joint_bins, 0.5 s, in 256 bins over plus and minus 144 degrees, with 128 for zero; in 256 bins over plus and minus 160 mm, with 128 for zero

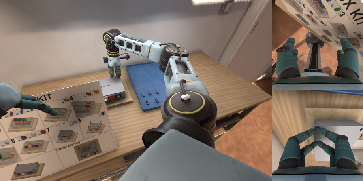R joints 71 72 -66 75 -94 91 41, 498 -494 96, 5 6 -100, -78 63 0, 11, tips 18 -14 130, 19 13 130, -19 5 128, -19 -5 128. L joints 115 7 -89 84 -66 96 -11, 409 -53 265, 0 0 -100, 0 -100 0, 112, tips 19 66 131, 19 -66 131, -19 -66 131, -19 66 131. Torso joints 690. Base. Head -59 45. Camera 96 -72 543, 36 -60 -71, -86 -51 0

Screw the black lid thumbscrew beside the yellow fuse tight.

129 128 127 128 124 128 183 0 128 128 128 128 128 128 128 129 129 128 128 128 128 128 128 128 128 128 128 255 128 128 128 128 128 128 128 128 128 128 128 128 128 128 128 128 128 128
